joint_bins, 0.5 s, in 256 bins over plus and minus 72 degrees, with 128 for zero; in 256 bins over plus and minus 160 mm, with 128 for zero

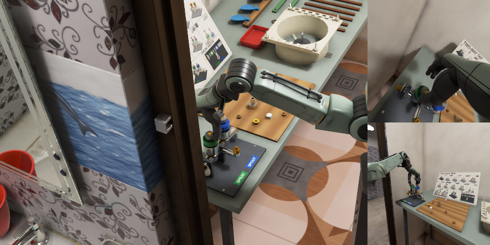R joints -88 9 109 -14 -84 20, 126 538 147, 0 0 -100, 42 91 0, 63, tips 19 14 149, 31 96 150, 8 96 150, -13 48 80. Torso joints 789. Camera -1084 283 1347, 71 18 -68, 15 -98 -10

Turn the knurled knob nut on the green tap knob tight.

131 124 133 130 128 125 132 128 129 128 128 128 128 128 128 128 128 128 128 128
